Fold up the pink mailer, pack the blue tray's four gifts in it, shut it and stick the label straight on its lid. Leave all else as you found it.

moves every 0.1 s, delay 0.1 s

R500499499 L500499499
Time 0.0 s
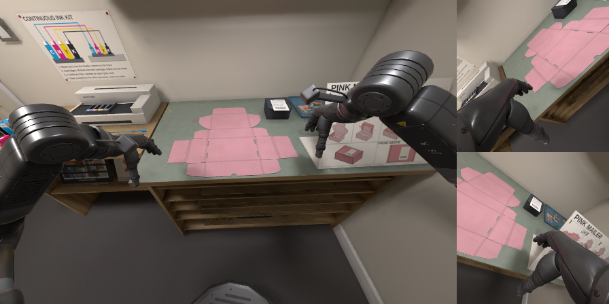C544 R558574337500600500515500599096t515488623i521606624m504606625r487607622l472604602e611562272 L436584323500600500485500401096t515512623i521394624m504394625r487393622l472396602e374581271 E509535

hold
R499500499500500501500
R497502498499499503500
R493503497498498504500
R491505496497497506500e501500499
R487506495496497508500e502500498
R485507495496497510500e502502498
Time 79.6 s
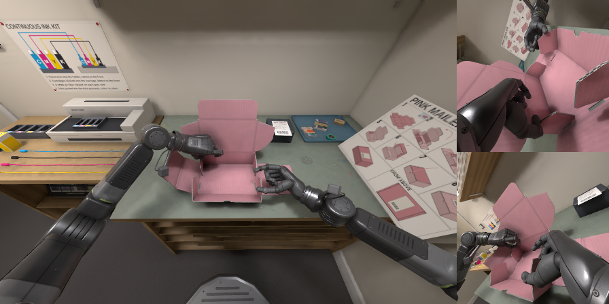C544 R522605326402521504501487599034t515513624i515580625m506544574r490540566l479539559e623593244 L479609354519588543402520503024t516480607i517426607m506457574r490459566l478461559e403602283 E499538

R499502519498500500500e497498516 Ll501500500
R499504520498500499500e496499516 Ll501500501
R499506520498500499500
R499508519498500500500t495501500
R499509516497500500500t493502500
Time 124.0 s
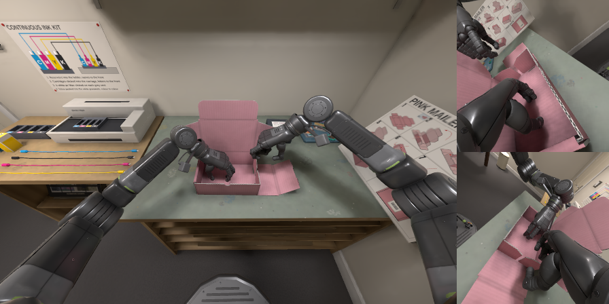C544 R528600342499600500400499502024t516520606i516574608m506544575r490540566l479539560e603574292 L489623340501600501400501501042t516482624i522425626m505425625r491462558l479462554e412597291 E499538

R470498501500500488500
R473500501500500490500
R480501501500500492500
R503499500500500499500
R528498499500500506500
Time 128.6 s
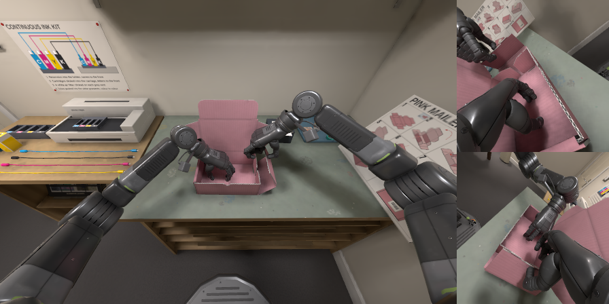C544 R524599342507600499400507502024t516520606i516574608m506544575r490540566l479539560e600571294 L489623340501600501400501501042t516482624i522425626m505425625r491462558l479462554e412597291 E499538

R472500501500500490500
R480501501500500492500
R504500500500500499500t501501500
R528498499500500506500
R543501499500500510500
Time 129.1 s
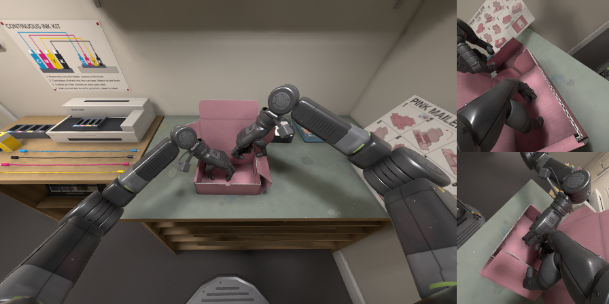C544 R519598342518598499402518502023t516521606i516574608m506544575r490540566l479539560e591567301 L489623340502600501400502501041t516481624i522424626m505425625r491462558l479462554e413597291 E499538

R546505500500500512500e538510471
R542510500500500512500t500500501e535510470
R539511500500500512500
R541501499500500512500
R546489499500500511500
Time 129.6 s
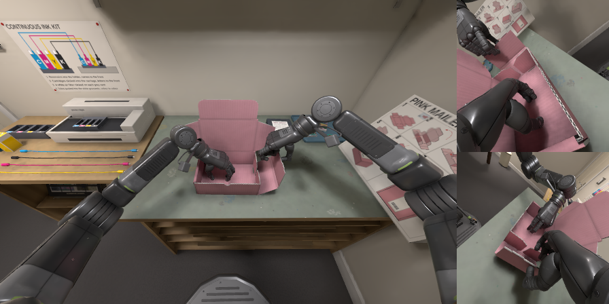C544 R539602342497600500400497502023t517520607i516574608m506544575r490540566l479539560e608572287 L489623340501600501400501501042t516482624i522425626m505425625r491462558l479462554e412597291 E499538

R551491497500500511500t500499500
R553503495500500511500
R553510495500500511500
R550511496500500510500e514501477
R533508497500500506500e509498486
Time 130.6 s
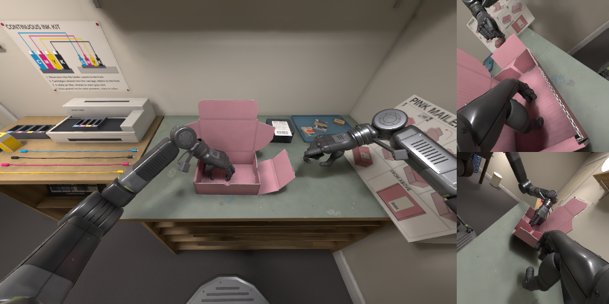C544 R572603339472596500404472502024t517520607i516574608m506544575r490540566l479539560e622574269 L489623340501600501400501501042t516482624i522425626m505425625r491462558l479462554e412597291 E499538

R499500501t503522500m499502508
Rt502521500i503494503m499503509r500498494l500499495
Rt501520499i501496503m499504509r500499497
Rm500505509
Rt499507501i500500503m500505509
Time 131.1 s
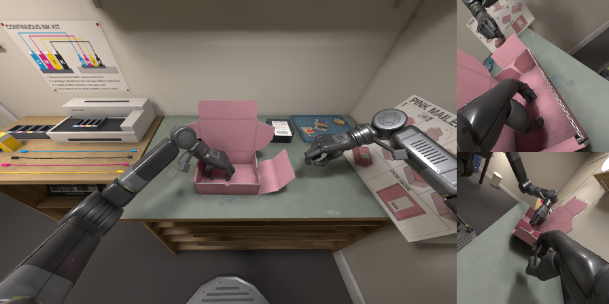C544 R572603339472596500404472502000t519545608i520567612m505546586r491538560l479538554e622574269 L489623340501600501400501501042t516482624i522425626m505425625r491462558l479462554e412597291 E499538

Rt499501504i500502503m500506509
Rt499498506i500503503m499507508
Rt499497508i500503503m500508508
Rt499496507i500503503m500509508
Rt499496506i500504503m500509507
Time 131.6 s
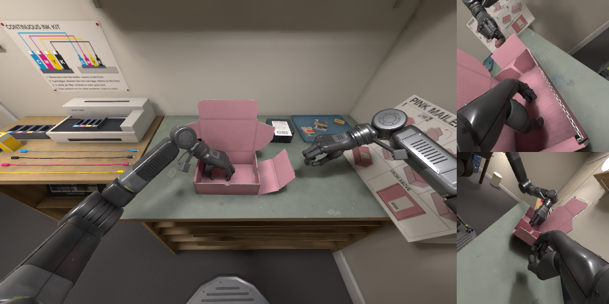C544 R572603339472596500404472502002t518547615i521570617m505556600r491537559l479538554e622574269 L489623340501600501400501501042t516482624i522425626m505425625r491462558l479462554e412597291 E499538

Rt499496505i500504503m500510507
Rt499497503i500504502m500511506
R497505501500500503500t499497503i500504502m500511506
R494515500500500508500t499495503i500504502m499512505
R491523500500500513500t499495503i500504502m499510504
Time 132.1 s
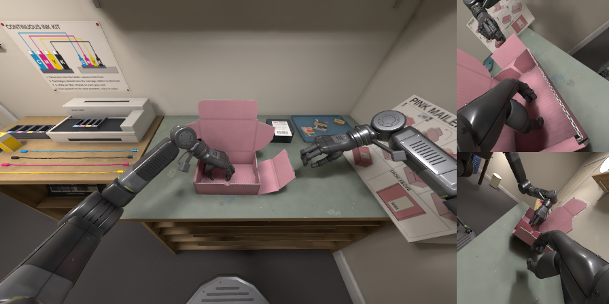C544 R571604340469595500405469502019t516541622i520577621m505573611r491537559l479538554e622574269 L489623340501600501400501501042t516482624i522425626m505425625r491462558l479462554e412597291 E499538

R489526500501500515500i500504502m500507504
R488523501501500514500i500504502m500505503
R485519501500500514500i500505501m500504503
R482507501500499511500i500505501m500504503
R479491500i500505501m500504503
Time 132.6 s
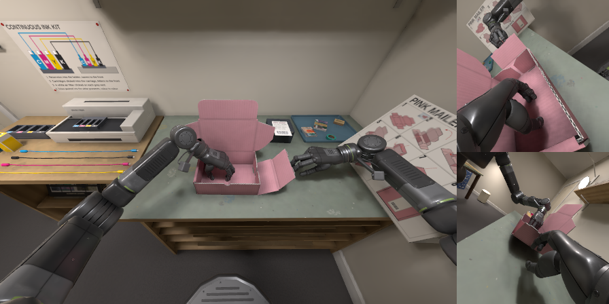C544 R564615339446584501416446502032t515537625i520584624m504584616r491537559l479538554e619584267 L489623340501600501400501501042t516482624i522425626m505425625r491462558l479462554e412597291 E499538

R474478501i500504501m500504503
R469474501500500499500i500504501m500504503e500492505
R463478501500500498500i500505501m500504503
R455482501i500505500m500504502
R451490501500500500500i500506500m500505502
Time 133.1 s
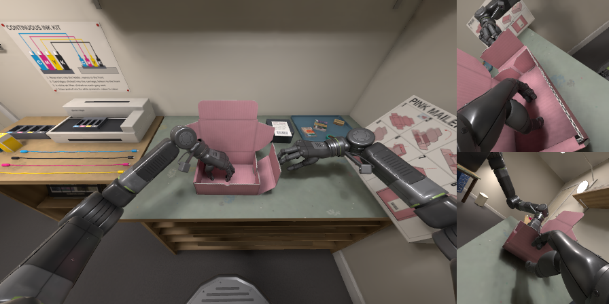C544 R548606340446584501416446501039t515537625i521592626m504590621r491537559l479538554e618584270 L489623340501600501400501501042t516482624i522425626m505425625r491462558l479462554e412597291 E499538

R452499501500500502500i501507499m500505502
R458507501500500503500i501508499m500505502e488510511
R465513501500501503500i502508499m500504502
R476514501500501500500i501506499m500504502
R487514501500500496500i500502500m500505501
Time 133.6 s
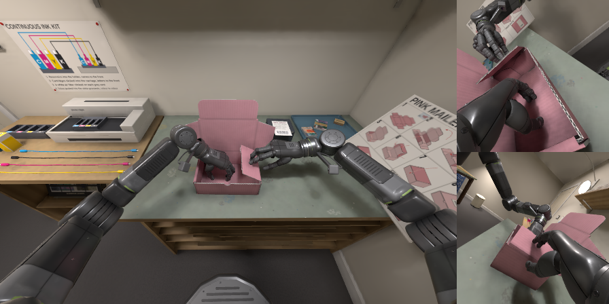C545 R527607340443582501418443501048t515537625i522603625m504597624r491537559l479538554e612587276 L489623340501600501400501501042t516482624i522425626m505425625r491462558l479462554e412597291 E499538

R496510501500500495500i499497501m499505501
R499506501m499505501
Rm499502501
Ri500500499m500498501
Ri499503499m500493500
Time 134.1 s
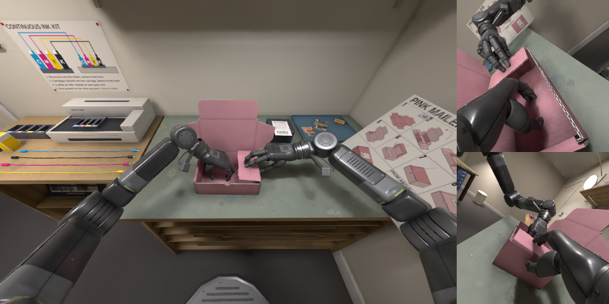C544 R526610340447585501415447501052t515537625i521602625m503604626r491537559l479538554e610588277 L489623340501600501400501501042t516482624i522425626m505425625r491462558l479462554e412597291 E499538

R499501500500500499500i499503499m501492500
R498503501500500493500i499498500m501492499
R496505501500499486500t500501499i500496501m501492499
R495505501500499483500t500502498i500496501m501492499
R496506500499500483500t499501499
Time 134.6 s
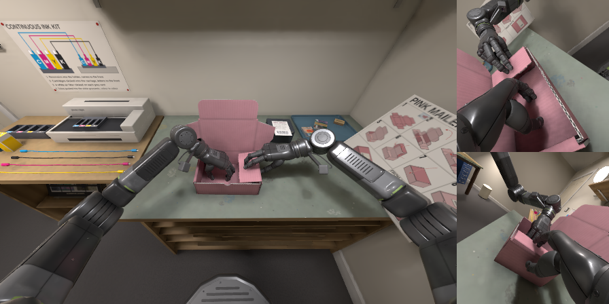C544 R525612340458591501409458500048t515537624i521602625m504598625r491537559l479538554e610586279 L489623340501600501400501501042t516482624i522425626m505425625r491462558l479462554e412597291 E499538

R496506500499500483500t499502498m501497501
R496506500500500483500t500504498m500502502
R495505501500500483500t501502500m500504502
R496505501500500484500t502503500m499506501e491485514
R497505500499500489500t503505499m498507500r499501500
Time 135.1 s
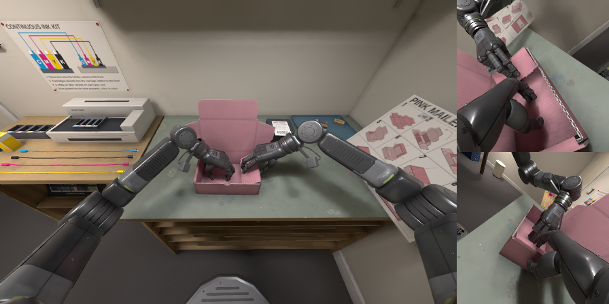C544 R525614340486599501401486501046t515539623i520600625m505599626r491537558l479538554e607580286 L489623340501600501400501501042t516482624i522425626m505425625r491462558l479462554e412597292 E499538

R498505500499500495500t503506498m497506499r498501500
Rt503507498i501499500m498502499r498501501
Rt502508497i501498500m500497499r499500502
Rt501509497i501496501m502496500r500500503
Rt501509496i501491501m502486500r501500504
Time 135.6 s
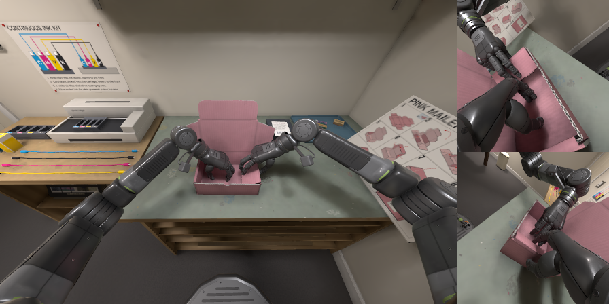C544 R525615341493600501400493501046t517540623i521601625m502603625r489538558l478538554e605577289 L489624340501600501400501501042t516482624i522425626m505425625r491462558l479462554e412597292 E499538

Rt500508496i500484502m501484500r502500504
Ri501486502m499489502
Rt500508496i501490501m499485498
Ri500493500m499485498r500499503
Rt500509496i500494500m500485497r499499502
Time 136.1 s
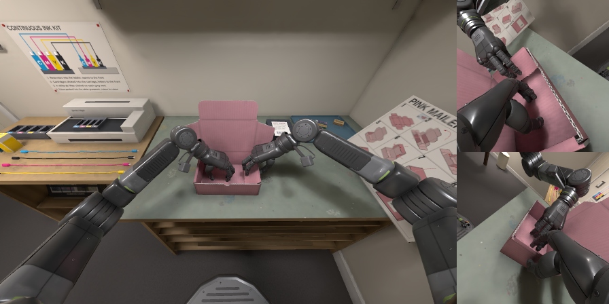C544 R525615341493600502400493501029t516540622i523586627m503584625r491538559l479538554e605577289 L489624340501600501400501501042t516482624i522425626m505425625r491462558l479462554e412597292 E499538

Rt500510497i500495500m501485496r498499502
R499504500m501486496r497500501
Rt501510498m502486495r498501500
Rt501509499m502486495r499502499
hold
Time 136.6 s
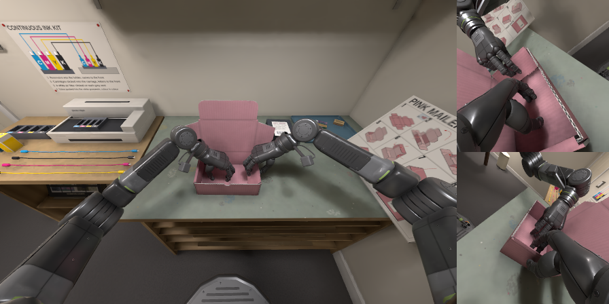C544 R525615341493600501400493501021t516540623i522580627m504572623r489537559l478538554e605577289 L489624340501600501400501501042t516482624i522425626m505425625r491462558l479462554e412597292 E499538

Rt499495502r502500500
Rt498492501r503499500
Rt498492501i499495499m499492502r504499501
Rt498496499i499490500m499493502
Rt500501500i500484498r500500501
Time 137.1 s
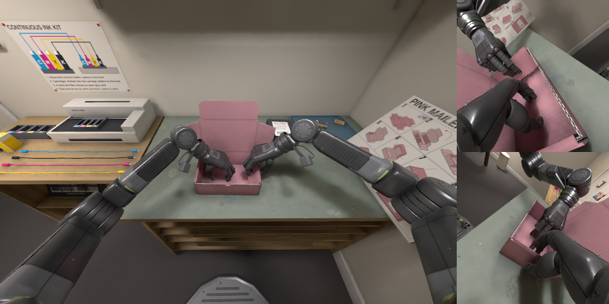C544 R524615340493600501400493501025t514532625i522577626m504568623r492537559l479538554e605577289 L489623340502600501400502501041t516481624i522424626m505425625r491462558l479462554e412597291 E499538

Rt501504500i500485497r497500501
Rt501504500i500485496r497501500
Ri500485496r496501499
Rt501505499i499485495m500495500r497502499
Rt502507498i499485495m500495500r499501499
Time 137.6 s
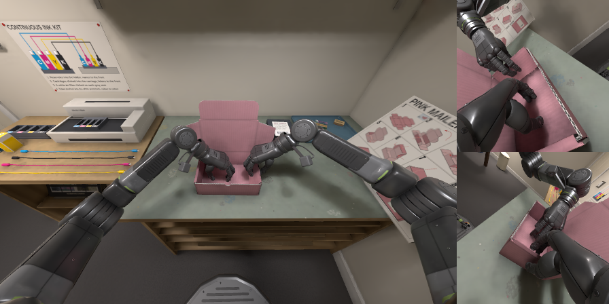C544 R524615340493600501400493501017t514534625i523566626m504566624r489538559l478538554e605577289 L489624340502600501400502501041t516481624i522424626m505425625r491462558l479462554e413597291 E499538

Rt502509497m499494501r501500500
Rt503512496
Rt502513496m500494500
Rt502515495r501499500
hold
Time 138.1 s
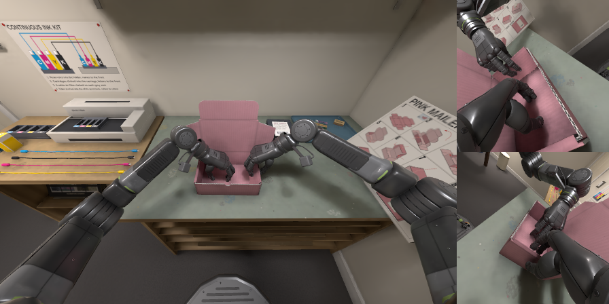C544 R524615340493600501400493501014t515535624i524565625m503565626r490538559l478538554e605577289 L489624340502600501400502501041t516481624i522424626m505425625r491462558l479462554e413597291 E499538

hold
R503507500
R503511500
R504514500t500502500
R504517500t500503500r499500500
R504518500t500504500
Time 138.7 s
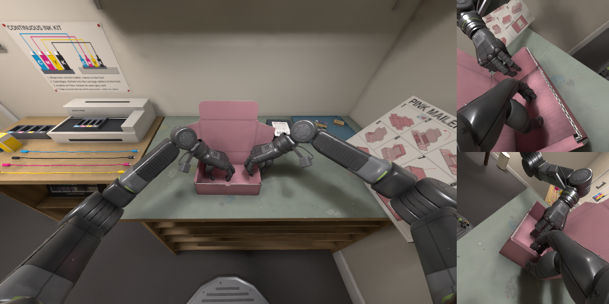C544 R524616341493600502400493501014t515535625i524564625m503564626r490538558l478538554e605577289 L489624341502600501400502501041t516481624i522424626m505425625r491462558l479462554e413598292 E499538

Rt500509498m500495500r499499502
Rt500513497i498489496m500495500r499498505
Rt501516495i499488496m500495500r500498506
hold
hold
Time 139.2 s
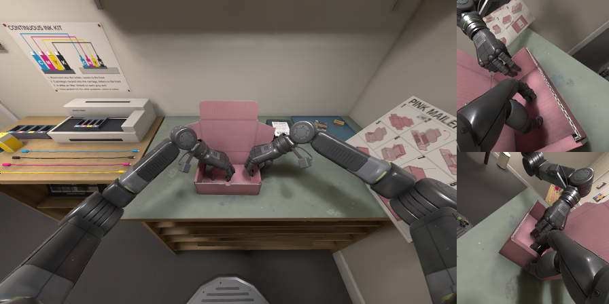C544 R524616341493600503400493500012t515533626i523560624m503561627r489538557l478538554e605578290 L489624341502600501400502501041t515481624i522424626m505425625r491462558l479462554e413598292 E499538

hold
Rt500505498m500495499r501500502
R505516499496501497500t501508497m500494499r501500503
R504516500496501491500t501511496m500494500r502499504
R504511500t501515495m500494500r501499506
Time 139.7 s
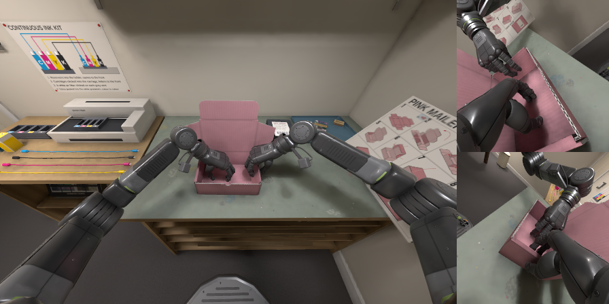C544 R524616341494600503400494501011t515533625i525559624m502560627r490538556l478538554e605577290 L489624341502600501400502501041t515480624i522424626m505425625r491462558l479462554e413598292 E499538

R506502499496500503500t501517495i498490496r500499508
R506498499497500509500t500518494i497489495m500494499r499499508
R505499500
hold
hold
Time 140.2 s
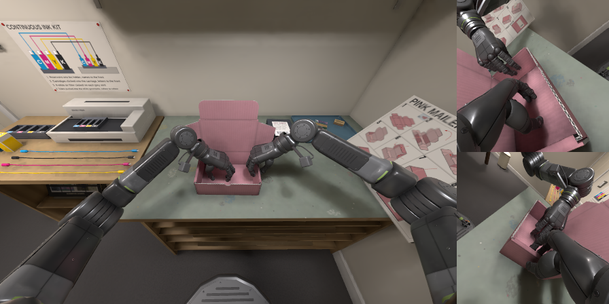C544 R524615340494600502400494500008t514536624i524559624m501559630r490537561l479538554e605577289 L489623340501600501400501501041t516481624i522424626m505425625r491462558l479462554e412597291 E499538

Rt501501500i497489496m503500498r500500496
Rt502501500i497486494m503492496r499501493
Rt503502500r499501493
Rt503505500m501493497r499501495
Rt504507499r500500501
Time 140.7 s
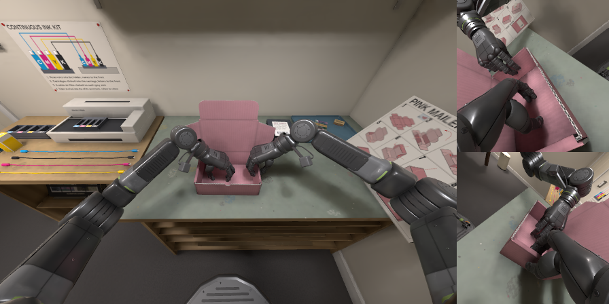C544 R524616340494600501400494501008t515534625i522558624m503558628r490538555l478538554e605577289 L489623340502600501400502501041t516481624i522424626m505425625r491462558l479462554e413597291 E499538

Rt503509498r500499503
Rt503511496
hold
Rt499503498r500500504
Rr500501505
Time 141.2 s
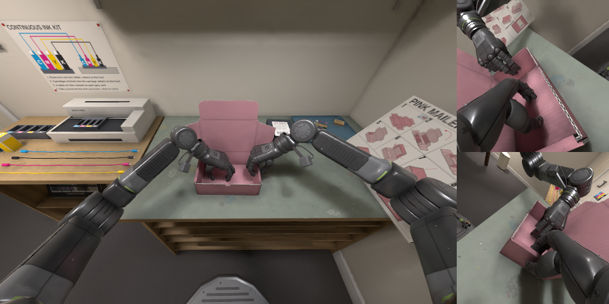C544 R524616340493600501400493501008t516535625i522558624m504559628r490538557l478538554e605577289 L489624340502600501400502501041t516481624i522424626m505425625r491462558l479462554e412597291 E499538

Rt498505498r501501507
Rt499508498
Rt500510497m501494497
Rt501511498i500507500m500509500r499500502
Rt501512498i499507500r498499499
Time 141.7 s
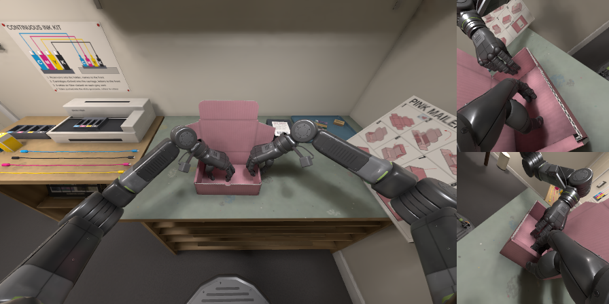C544 R524615340493600501400493501008t514535624i522558624m504559628r491538561l479538554e605577289 L489624340502600501400502501041t516481624i522424626m505425625r491462558l479462554e412597291 E499538

Rt502512497i498507499m500508499r498499497
Ri497507499m500509500r498498494
Rt503509496i497507498m500511500r499499494
Rt503508496i499507498m499514502r500499494
Rt503506496i502507498m499515501r502500497
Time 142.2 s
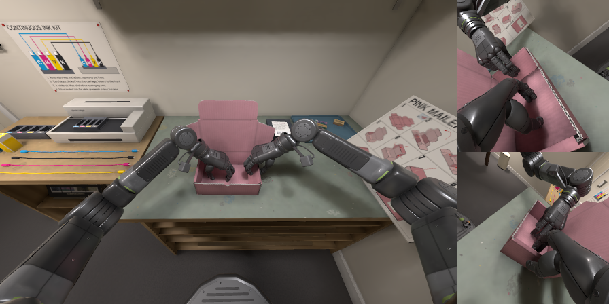C544 R525615340494600501400494501021t515538624i519572622m504576628r489537557l478538553e605577289 L489624340501600501400501501041t516481624i522425626m505425625r491462558l479462554e412597291 E499538

Rt502505497i506507499m499509501r503500500
hold
hold
Rt498499502i499515500m500497500r498501506
Ri496515500r497500507
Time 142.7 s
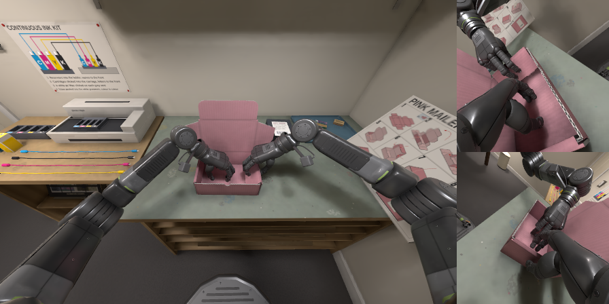C544 R525615340494600501400494501031t516538623i525581621m503587629r492537555l478538554e605577289 L489624340501600501400501501041t516482624i522425626m505425625r491462558l479462554e412597292 E499538

Rt497499501i496514499m501496500r497500507
Ri499500500m501495500r497501506
Ri502495500m501493500r498501503
R500504500498501501500t500501500i502493501m501493499r500501500
R500506500t501501500m499501500r503500496
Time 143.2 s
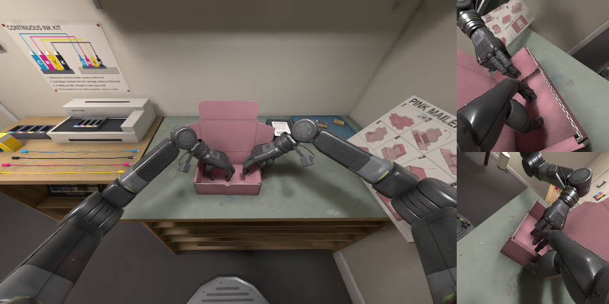C544 R525615340493600501400493501036t514536625i522592621m504582630r488538562l478538554e605577289 L489624340501600501400501501041t516481624i522425626m505425625r491462558l479462554e412597292 E499538

R500512500t502501500m499504500r503500494
R500518500t503501500m498507500r504501494
R502518500t503502500m499506499r503500495
Rm499502499r502497500
Rt501505499m501497500r499497504
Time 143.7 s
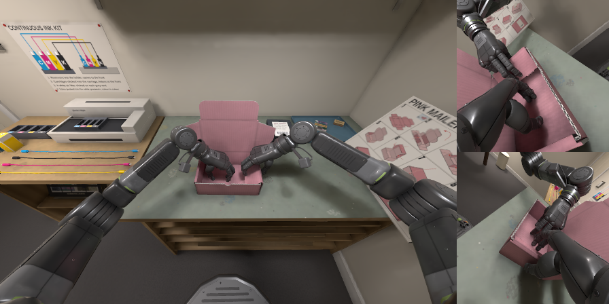C544 R524617341493600502400493501043t516531626i523589622m502589629r492540553l478538554e605578289 L489624341502600501400502501041t516480624i522424626m505425625r491462558l479462554e413598292 E499538

R505512498t499506499m502491501r497498508
R505506498
R504501499
R503501500m500497500r500499504
Rt499503499m499496499r500499504
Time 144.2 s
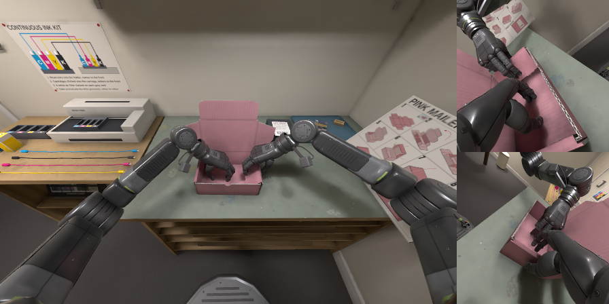C544 R524616340493600501400493501038t515534626i523589622m504585630r490538558l478538554e605578289 L489623340501600501400501501041t516481624i522424626m505425625r491462558l479462554e412597292 E499538

Rr501498503
Rm499495498
Rm499495499r501499501
R501504500i499494503m501488497r500500499
Ri500493503m501488500r499501498
Rt501503500i501485499m501486497r498502497
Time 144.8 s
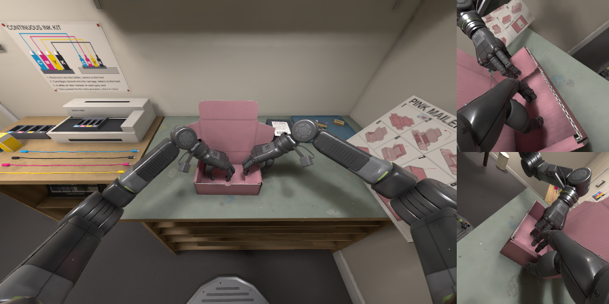C544 R524615340493600500400493502036t514534625i523588623m502582628r491537560l479538554e605578289 L489624340501600501400501501041t516481624i522425626m505425625r491462558l479462554e412597292 E499538

Rt501504499i501485498m500491498
Rt502505499i500485497m500494498
Ri499486496m500496499
Ri499486496m500498500r500498500
Rt501503499i498486495r501497501
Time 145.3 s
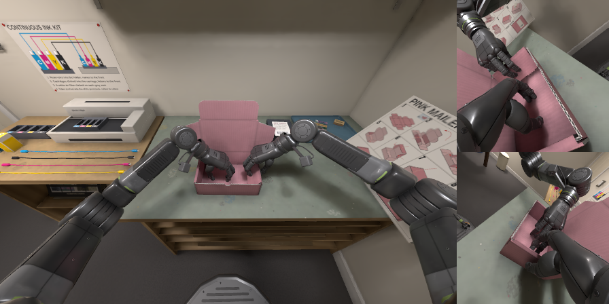C544 R524615340493600500400493501022t515534625i523570622m503573627r489539557l478538554e605578289 L489624340502600501400502501041t516481624i522424626m505425625r491462558l479462554e412597291 E499538

Rt501502500i498486495m500494498r502497502
hold
hold
Ri499487494r499502499
Rr498503499
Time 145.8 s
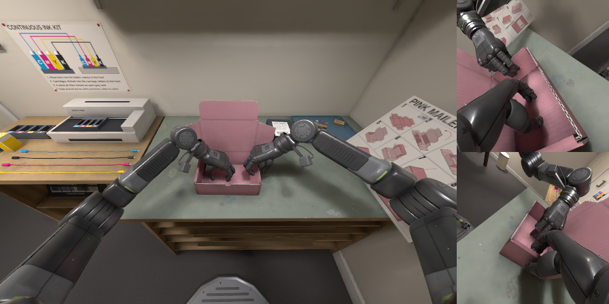C544 R524615340493600500400493501015t515534626i522562620m503566625r491536559l479538554e605578289 L489624340502600501400502501041t516481624i522424626m505425625r491462558l479462554e413597291 E499538

Rr497503498
Rt500503499
Rt500504499r499499500
Rt500503499i500493500m501493501r501498501
Ri499487494m501486494
Ri499487493m501486493r503497502
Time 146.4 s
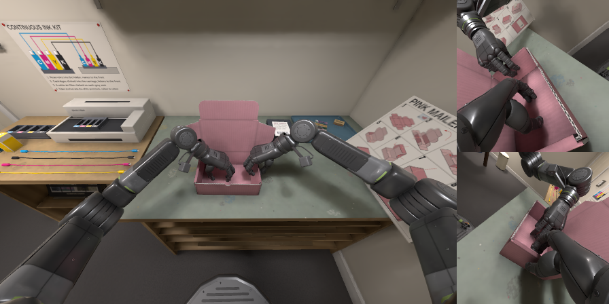C544 R524616340493600500400493502014t515534626i522560619m503565625r489539558l478538554e605578289 L489624340502600501400502501041t516481624i522424626m505425625r491462558l479462554e413597291 E499538

Rm501486493r503497502
Rt501505500m501487492r503497503
Rt501506499m501487492r501499503
Rt500506499i499491495m501487492r499501502
Rr496503502
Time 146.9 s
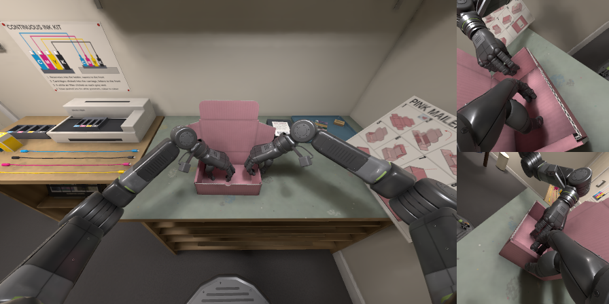C544 R524615340493600500400493501010t515532626i522557618m504558622r493536559l479538554e605578289 L489624340502600501400502501041t516480624i522424626m505425625r491462558l479462554e413597291 E499538

hold
hold
R505508500
R505513500499500499500
R504517500498500493500
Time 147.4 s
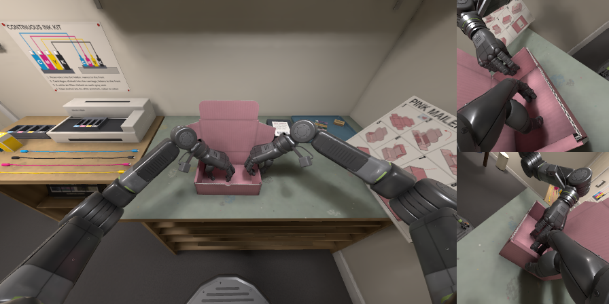C544 R524616340493600501400492502010t515532626i522557617m504557622r489538558l478538554e605578289 L489624340502600501400502501041t516480624i522424626m505425625r491462558l479462554e413597291 E499538

R503520500497500488500i499491495r502498501e493495509
R504520500497500490500i499491495r503497503
R505517500i499492495m501491494r504498505
R507511499497501501500i499492495m501491494r502500508
R508504499497501504500i499492495m501491494r501499508
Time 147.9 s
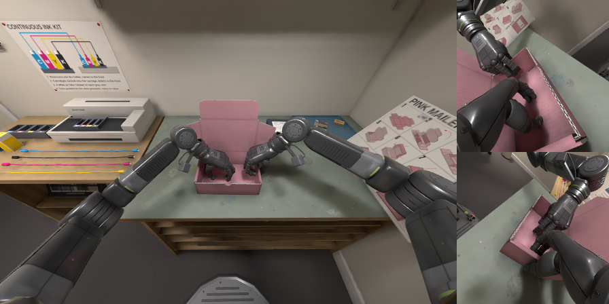C544 R523617341505600502400505501005t515532626i522551614m504552619r491538553l478538554e603575293 L489623340502600501400502501041t515480624i522424626m505425625r491462558l479462554e413597292 E499538

R508500499497501508500i498491494m500490493r498499508
R508498500497501511500
R508499500r497500504
R507500501498501504500i502490494r497500503
Rr497500502
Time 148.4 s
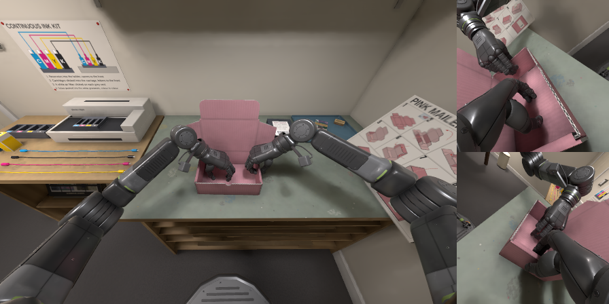C544 R524615340494600500400494501005t514531627i518551614m504551619r490538559l478538554e605577289 L489623340502600501400502501040t515479624i522423626m505425625r491462558l479462554e413597291 E499538

Rt501508498
Rt500509498i500491494r500499501
R504503501499500501500r502499501
R504509501
R504514501
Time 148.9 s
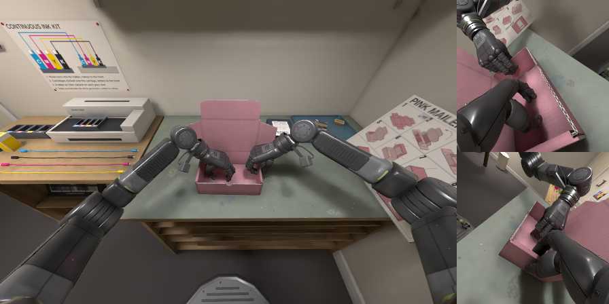C544 R524616340493600500400493501005t514530627i518550613m504550618r489537558l478538554e605577289 L489623340502600501400502501038t515477624i523423626m505425625r491462558l479462554e412597291 E499538

R504519500t501510498r501500501
R504520500r501500503
R505520500r501500505
Rr500499508
Rt499511498
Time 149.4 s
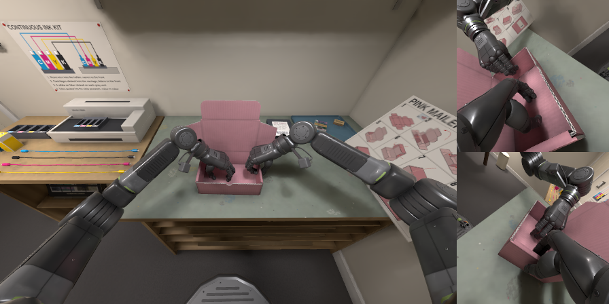C544 R524617341493600502400493501005t514528627i519548612m504548616r491539555l478538554e605578289 L489623341502600501400502501038t514477624i522423626m505425625r491462558l479462554e413598292 E499538

Rr499499508
hold
hold
hold
hold
